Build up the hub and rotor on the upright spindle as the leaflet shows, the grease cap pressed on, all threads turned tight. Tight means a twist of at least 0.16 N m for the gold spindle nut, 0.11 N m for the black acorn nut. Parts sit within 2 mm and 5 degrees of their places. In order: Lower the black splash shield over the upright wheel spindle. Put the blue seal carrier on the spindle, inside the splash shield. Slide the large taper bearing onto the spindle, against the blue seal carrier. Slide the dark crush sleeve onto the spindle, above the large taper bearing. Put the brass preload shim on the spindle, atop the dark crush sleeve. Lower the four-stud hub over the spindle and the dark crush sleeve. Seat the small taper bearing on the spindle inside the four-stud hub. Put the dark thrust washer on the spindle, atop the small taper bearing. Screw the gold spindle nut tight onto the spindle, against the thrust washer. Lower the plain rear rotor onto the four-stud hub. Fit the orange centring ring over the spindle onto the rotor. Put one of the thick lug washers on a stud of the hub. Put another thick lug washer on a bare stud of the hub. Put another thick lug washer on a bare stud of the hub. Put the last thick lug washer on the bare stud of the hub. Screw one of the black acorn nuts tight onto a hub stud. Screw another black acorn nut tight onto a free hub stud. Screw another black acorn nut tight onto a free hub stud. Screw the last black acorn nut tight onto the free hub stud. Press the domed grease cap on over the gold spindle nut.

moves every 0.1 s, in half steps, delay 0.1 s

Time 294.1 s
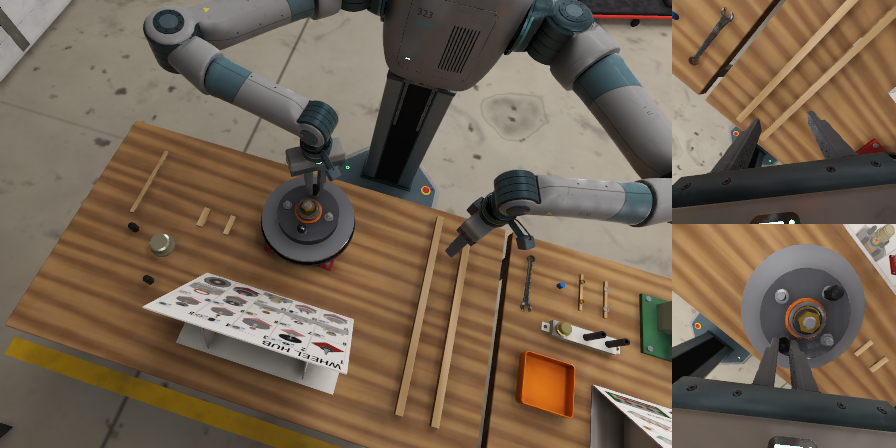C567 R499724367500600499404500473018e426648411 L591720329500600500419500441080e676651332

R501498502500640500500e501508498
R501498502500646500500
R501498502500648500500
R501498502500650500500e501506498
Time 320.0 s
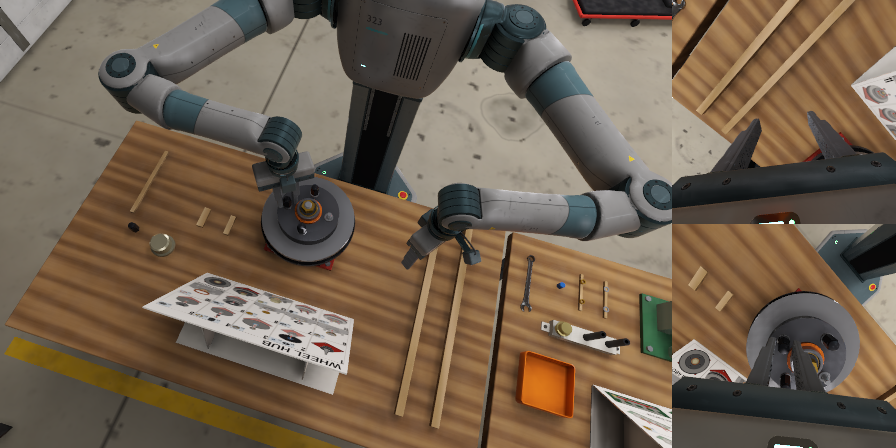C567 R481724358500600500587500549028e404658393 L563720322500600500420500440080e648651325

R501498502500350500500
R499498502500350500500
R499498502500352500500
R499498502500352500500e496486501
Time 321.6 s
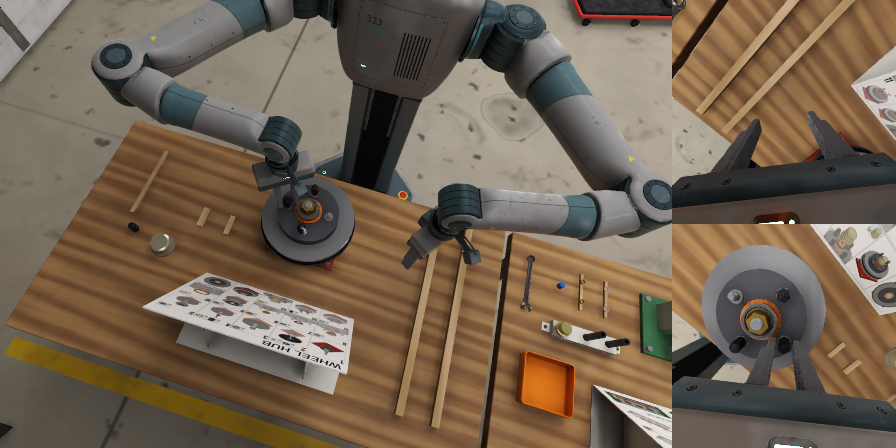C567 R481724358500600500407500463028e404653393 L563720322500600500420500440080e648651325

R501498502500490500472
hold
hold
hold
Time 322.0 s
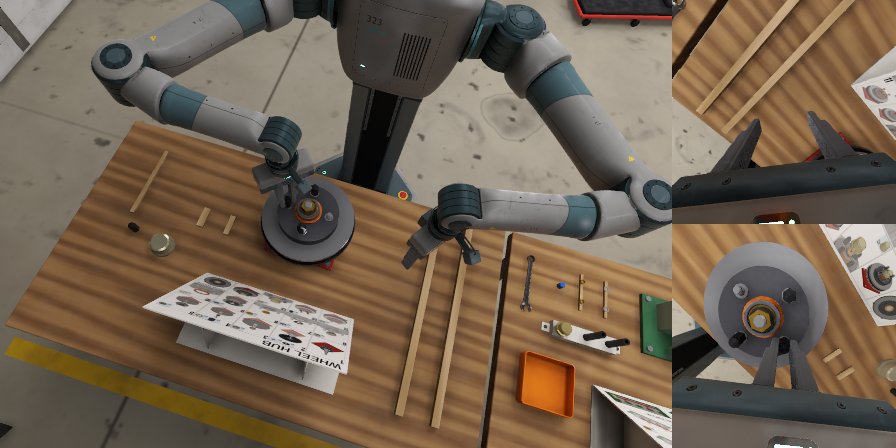C567 R481724358500600500410500456018e404653393 L563720322500600500420500440080e648651325

R501498504498508501500
R501498504498546501500e500500500
R501498504500588500500
R501498504500624500500
R501498504500640500500e500504500
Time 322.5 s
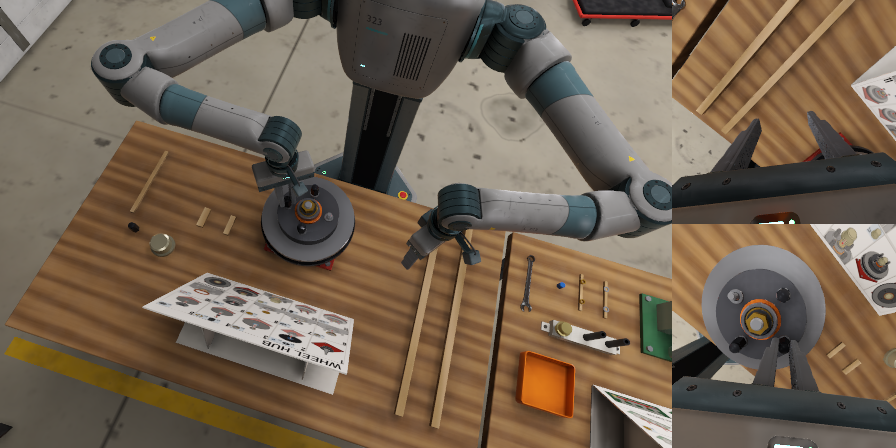C567 R481724358500600500402500481018e404653393 L563720321500600500420500440080e648651325

R501498504500646500500
R501498504500648500500
R501498504500650500500
R501498504500650500500
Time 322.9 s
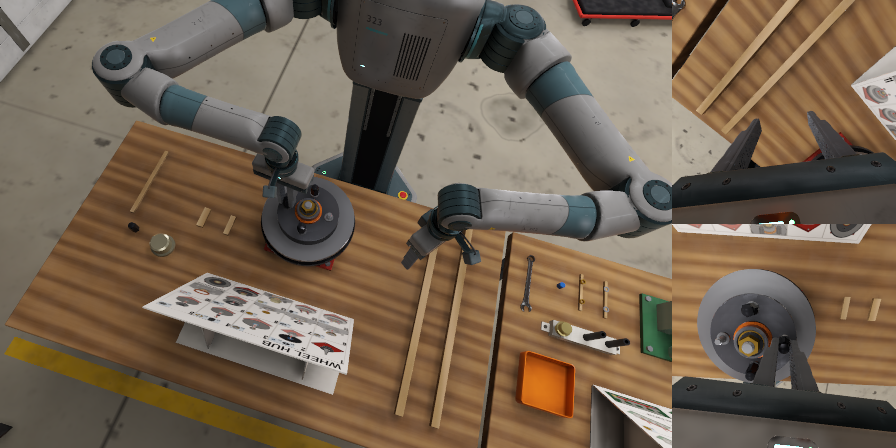C567 R481724358500600500417500556018e404654393 L563720322500600500420500440080e648651325

R501498504500650500500e502508499
R501498504500650500500
R501498504500650500500
R501498504500650500500
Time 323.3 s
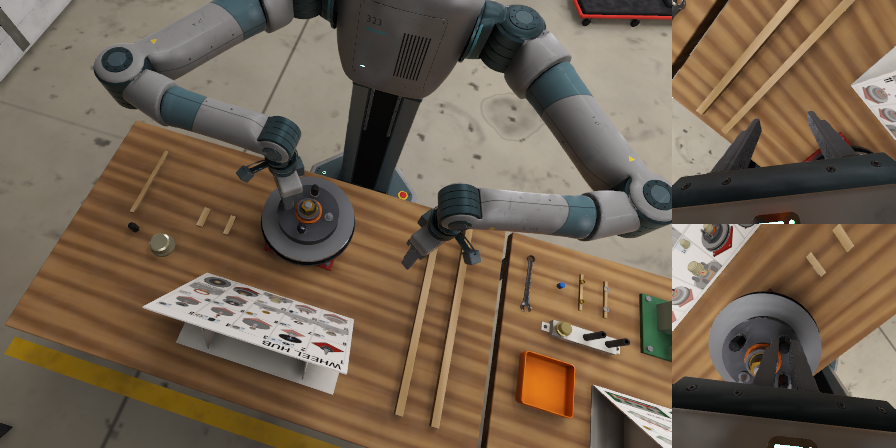C567 R481724358500600500483500599018e404656394 L563720322500600500420500440080e648651325

R501498504500650500500
R501498504500650500500e502510499
R501498504500650500500
R501498502500650500500
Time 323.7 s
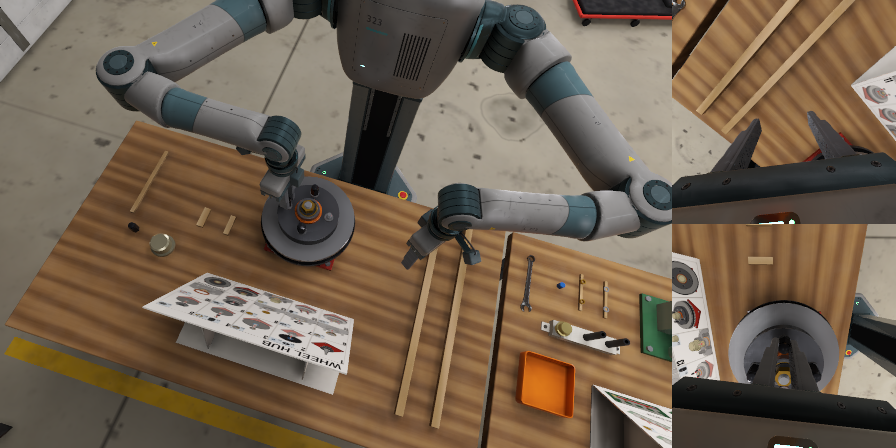C567 R481724358500600500559500581018e404657394 L563720321500600500420500440080e648651325

R501498502502648499500e502510499
R501498502500648500500
R501498502500650500500
R501498502500650500500e500510500
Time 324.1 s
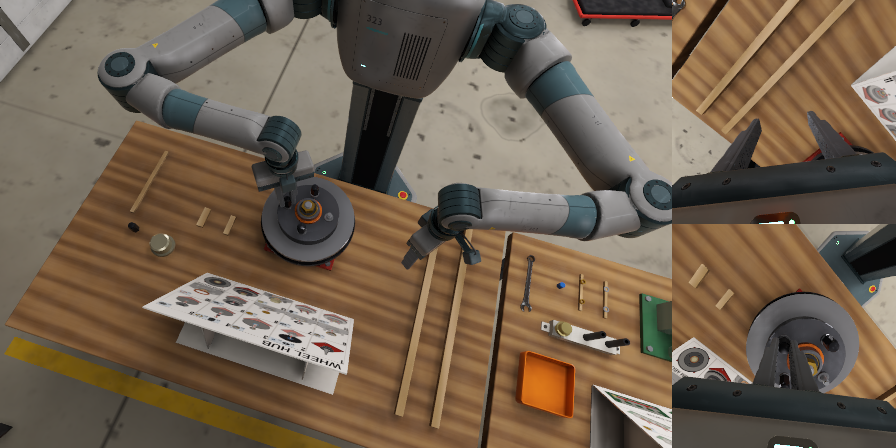C567 R481724358500600500599500514018e404659394 L563720322500600500420500440080e648651325

R501498502500650500500
R501498502500650500500
R501498502500650500500
R501498502500650500500e502510499
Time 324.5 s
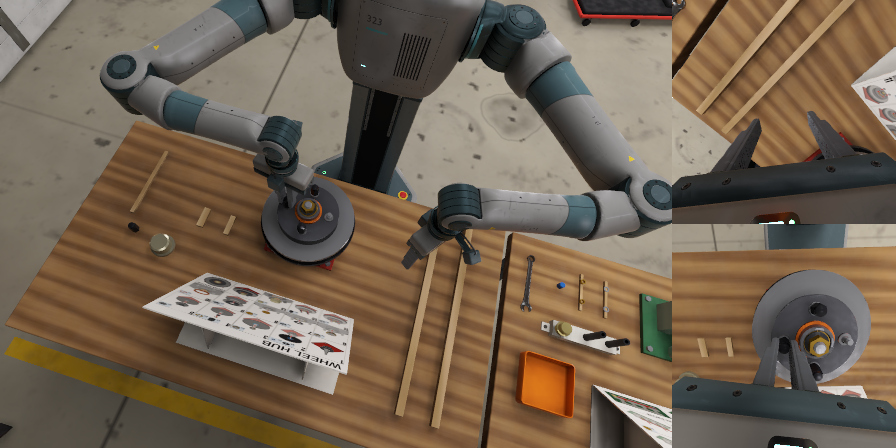C567 R481724358500600500578500438018e405661394 L563720322500600500420500440080e648651325

R501498502500650500500
R501498502500642500500
R501498502500606500500
hold
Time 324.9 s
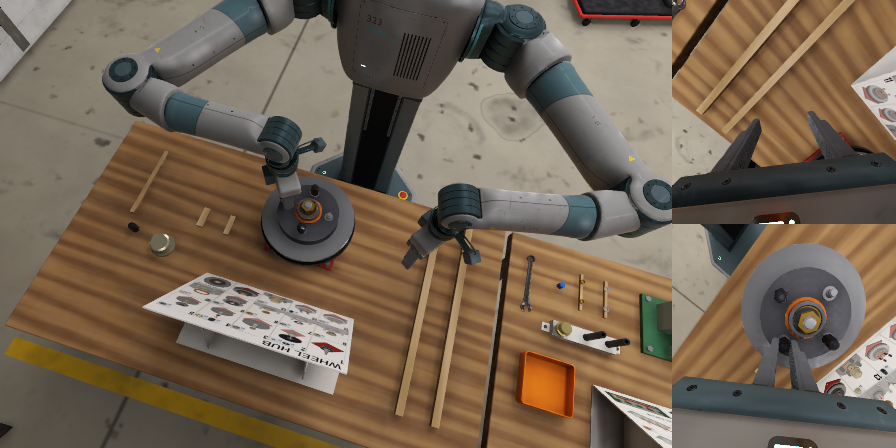C567 R481724358500600500520500402018e405662394 L563720322500600500420500440080e648651325

hold
hold
hold
hold
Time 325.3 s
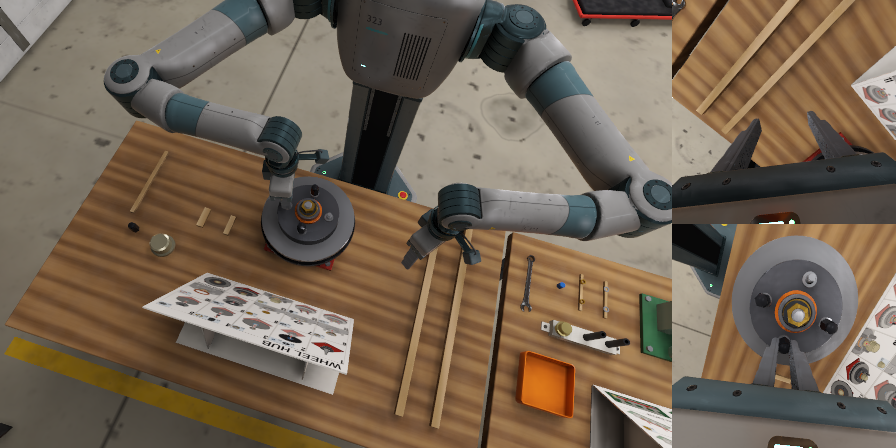C567 R481724358500600500493500400018e405663394 L563720322500600500420500440080e648651325

R501498502500500500510
hold
hold
hold
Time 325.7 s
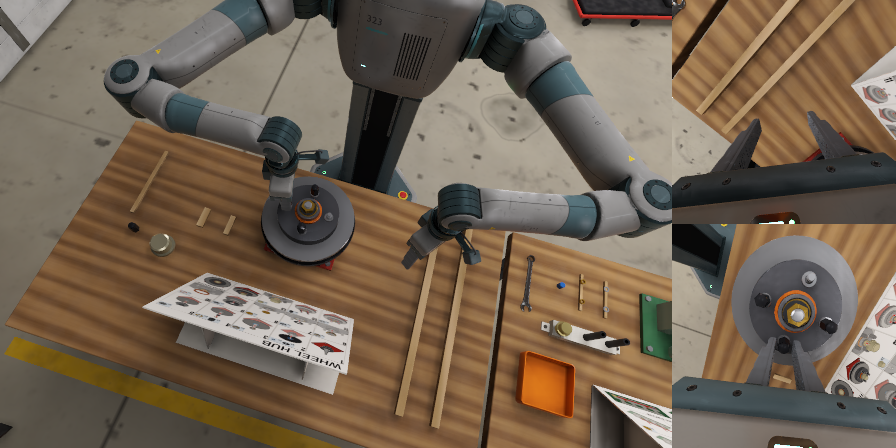C567 R481724357500600500493500400028e405663394 L563720322500600500420500440080e648651325

R501498504500494500500
R501498504500456500500
R501498504500412500500e499490498
R501498502499378498500
R501498502499360498500
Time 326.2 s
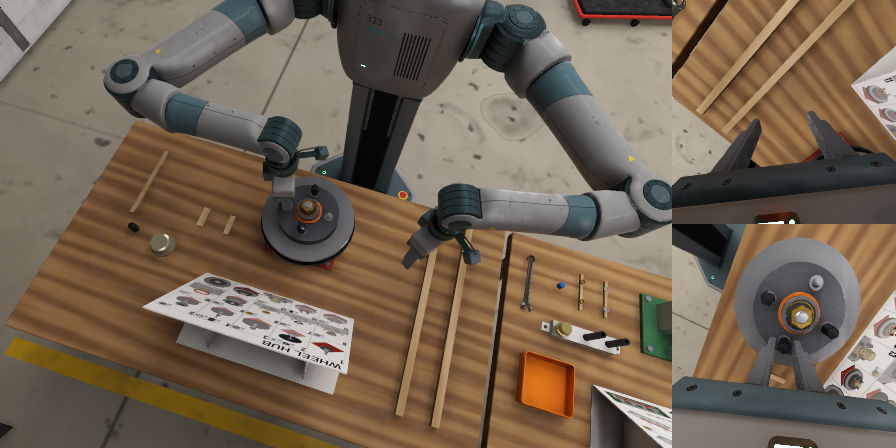C567 R481724358500600500520500402028e405662394 L563720322500600500420500440080e648651325

R499500502500354500500
R501500502498352501500e499486498
R501498502498350501500
R501498502500350500500
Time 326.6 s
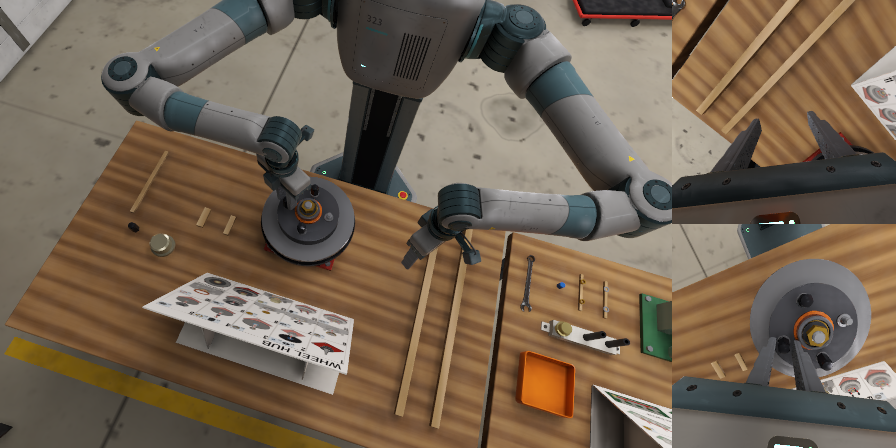C567 R481724358500600500577500436028e405661394 L563720322500600500420500440080e648651325

R499498502500350500500
R501498502500350500500
R501498502500350500500e499488498
R501498502500350500500
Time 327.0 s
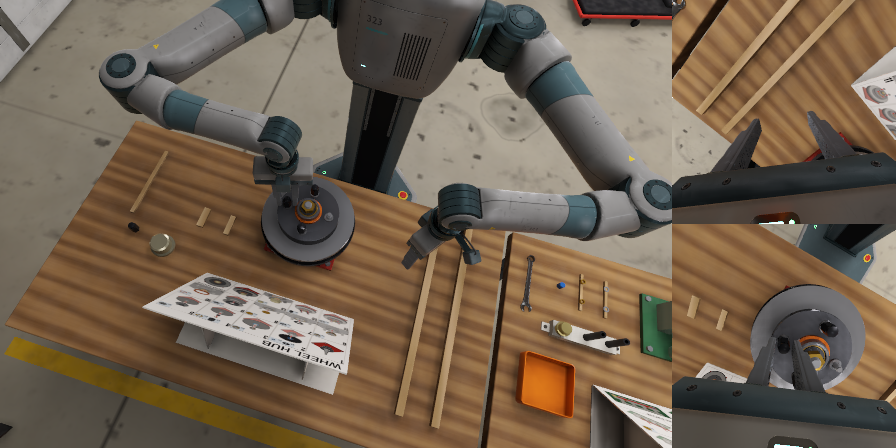C567 R481724358500600500598500521028e404659394 L563720322500600500420500440080e648651325

R501498502500350500500
R501498502500352500500
R501498502500352500500e501488498
R501498502500350500500
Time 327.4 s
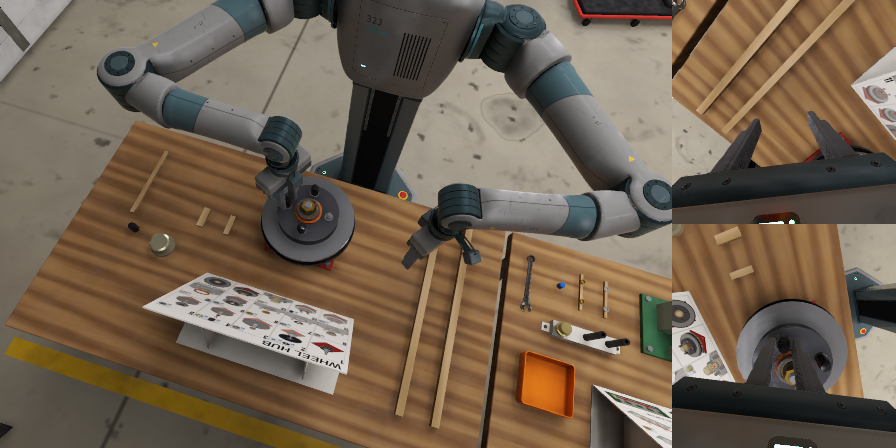C567 R481724358500600500553500585028e404657393 L563720322500600500420500440080e648651325

R499498504500350500500
R499498504502350499500
R501498502500350500500
R501498502500350500500e499486498
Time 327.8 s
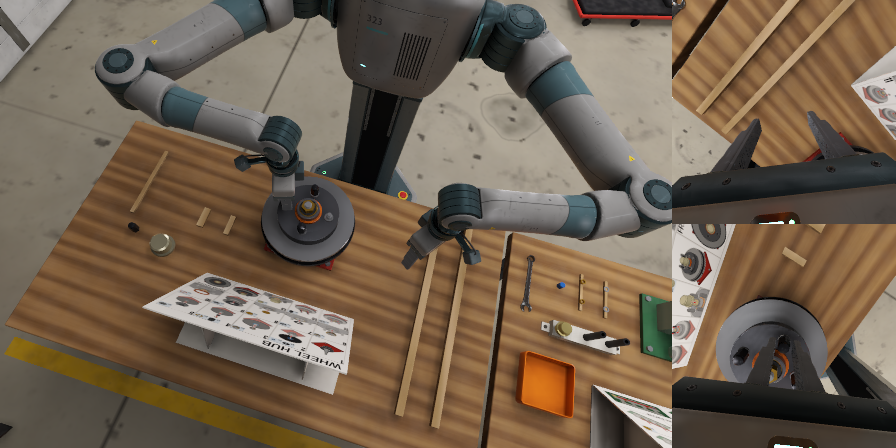C567 R481724358500600500485500599028e404656393 L563720322500600500420500440080e648651325

R501498502500350500500
R501496502500350500500
R501498502500350500500
R501498502500352500500
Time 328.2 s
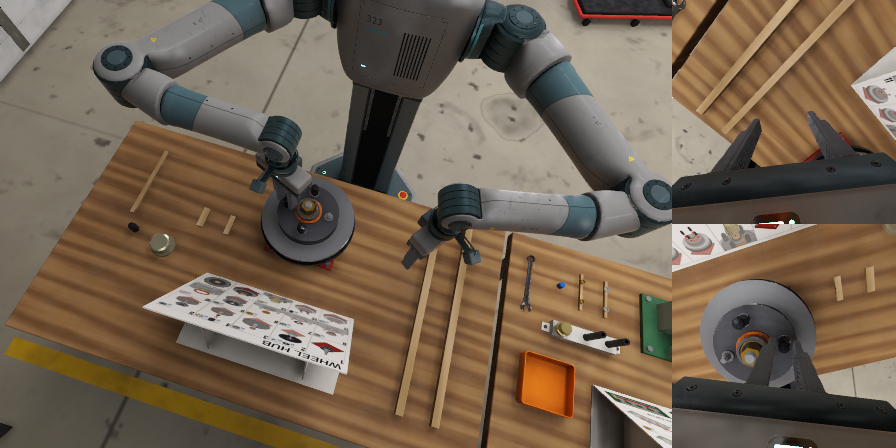C567 R481724358500600500418500558028e404654393 L563720322500600500420500440080e648651325

R501498502500352500500e501490498
R501498502500358500500
R501498502500394500500
hold
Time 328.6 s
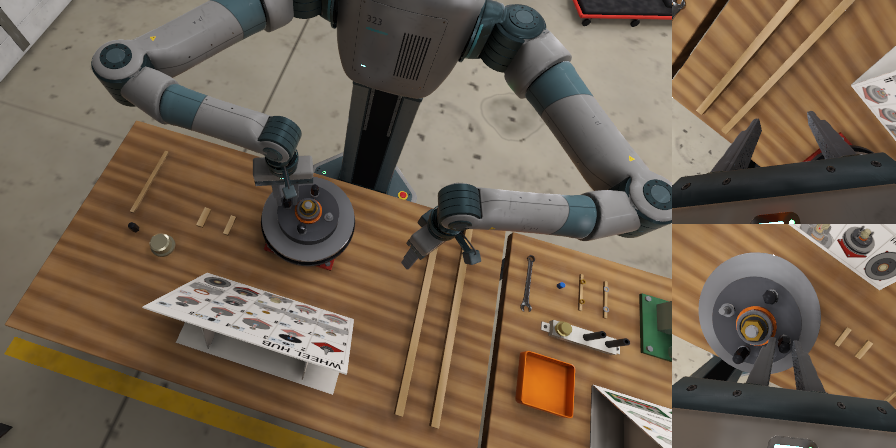C567 R481723358500600500404500473028e404652393 L563720322500600500420500440080e648651325

hold
R501498502500490500472
hold
hold
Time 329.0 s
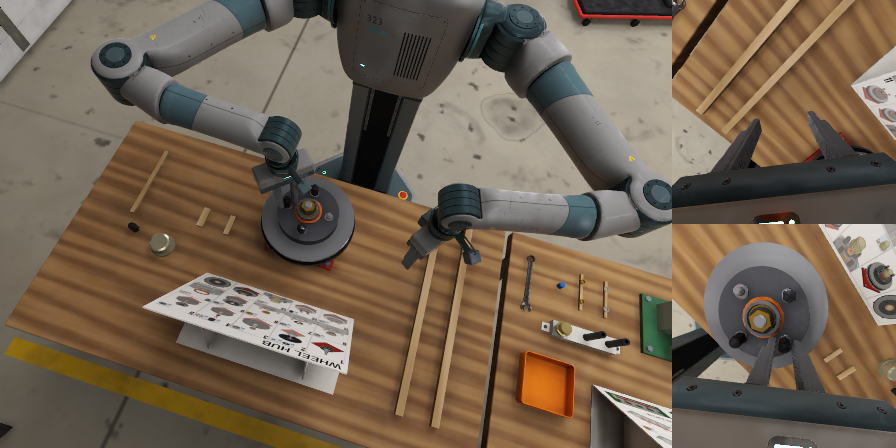C567 R481724358500600500410500456018e404652393 L563720322500600500420500440080e648651325

hold
R501498502498508501500
R501498502500546500500
R501498502500588500500
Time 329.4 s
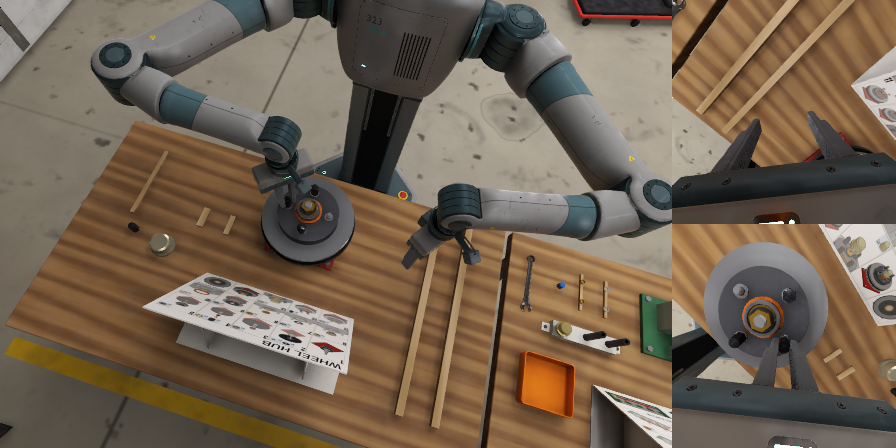C567 R481724358500600500408500461018e404652393 L563720322500600500420500440080e648651325

R501498504500624500500e500506500
R501498504500640500500
R501498504500646500500
R501498504500648500500
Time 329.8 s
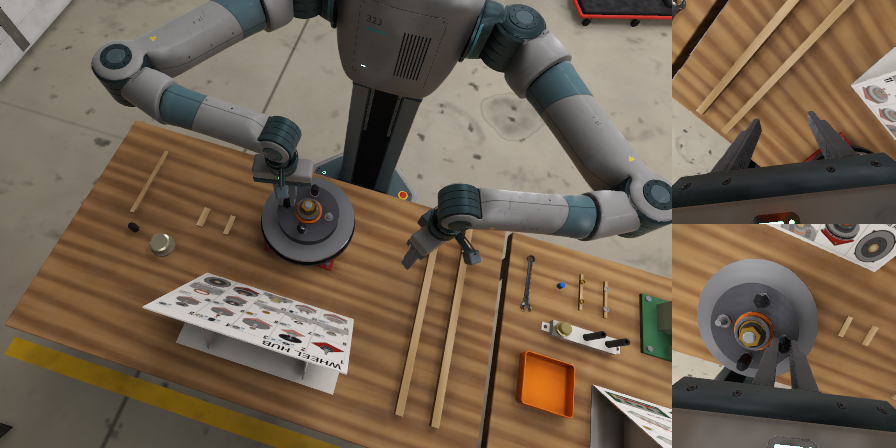C567 R481724358500600500404500529018e404654393 L563720321500600500420500440080e648651325

R501498504500650500500e502510499
R501498504500650500500
R501498504500650500500
R501498504500650500500e502510499
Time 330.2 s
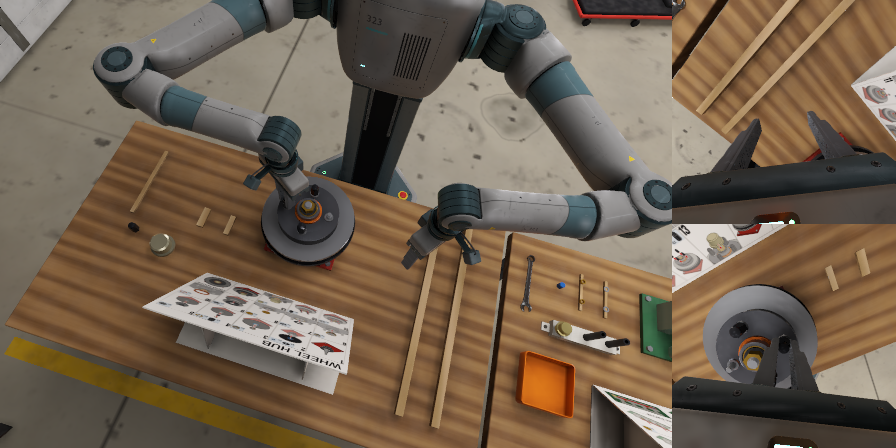C567 R481724358500600500454500589018e404655394 L563720322500600500420500440080e648651325

R501498504500650500500
R501498504500650500500
R501498502500650500500e500510500
R501498502502650499500
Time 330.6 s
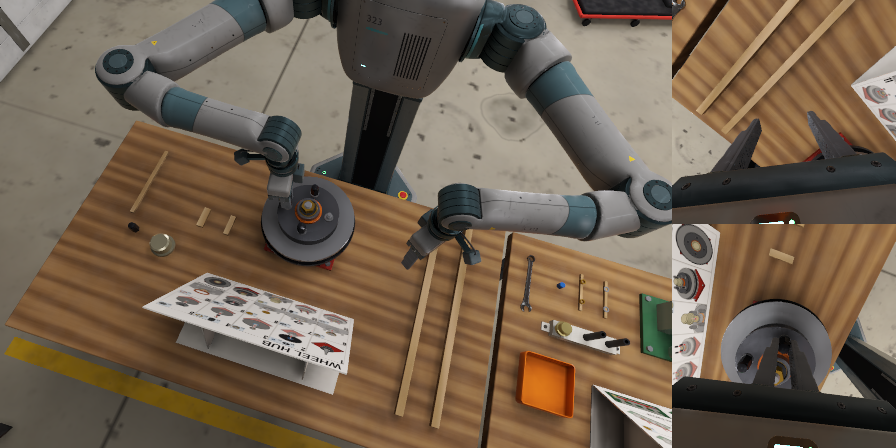C567 R481724358500600500523500597018e404656394 L563720321500600500420500440080e648651325

R501498502502650499500
R501498502500650500500e500506500
R501498502500650500500
R501498502500648500500
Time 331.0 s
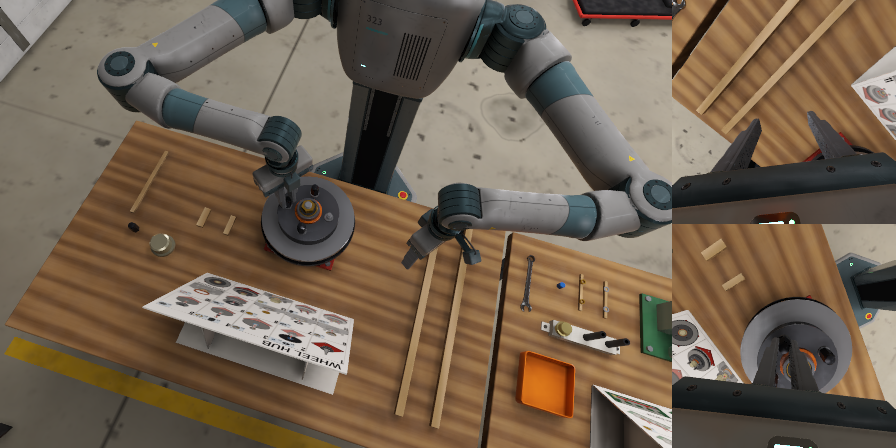C567 R481724358500600500591500542018e404658394 L563720322500600500420500440080e648651325

R501498502500648500500
R501498502500650500500
R501498502500650500500e502510499
R501498502500650500500
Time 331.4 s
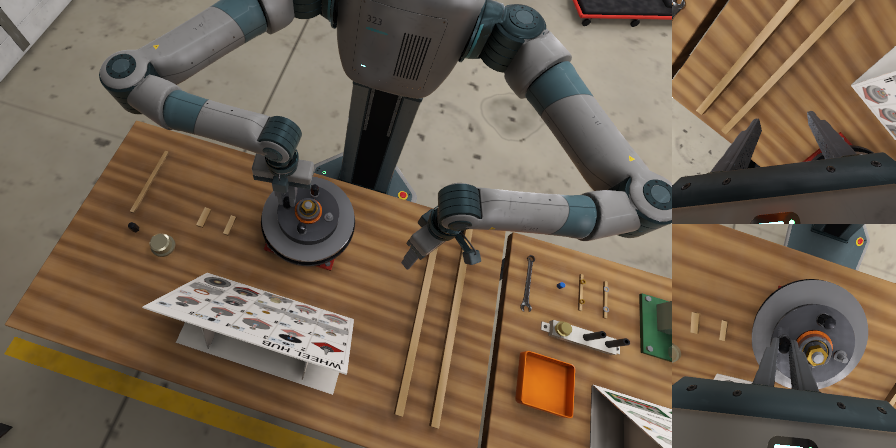C567 R481724358500600500596500473018e404660394 L563720322500600500420500440080e648651325

R501498502500650500500
R501498502500650500500
R501498502500650500500e502510499
R501498502500642500500
